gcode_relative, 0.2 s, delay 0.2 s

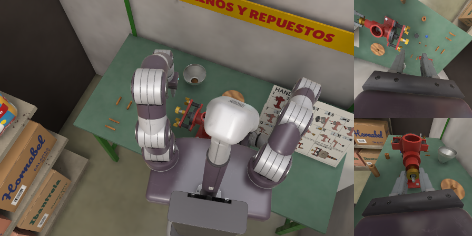R 284 -49 162, 33 88 -34, 93 -25 26, 33. L 314 213 383, -1 0 -100, 0 100 0, 42. Base. Camera -279 24 1515, 39 11 -91, 17 -98 -4

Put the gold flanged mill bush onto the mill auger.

T1 G91 G1 X1.1 Y1.2 Z0.1 A0.0 B0.0 C0.0 S0.0
T2 G91 G1 X0.1 Y0.0 Z0.0
